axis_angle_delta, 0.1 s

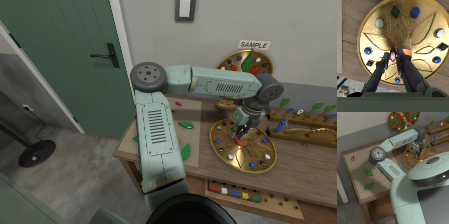R 666 -106 837, 0 0 -100, 54 -84 0, 18. Base. Camera 231 33 1306, 65 29 -70, 41 -91 0

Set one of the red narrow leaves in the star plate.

position: -1.9 -4.0 -0.1; rotation: -0.06 0.02 1.00 6.3; gripper: 1.1
base: 0.0 0.0 0.0
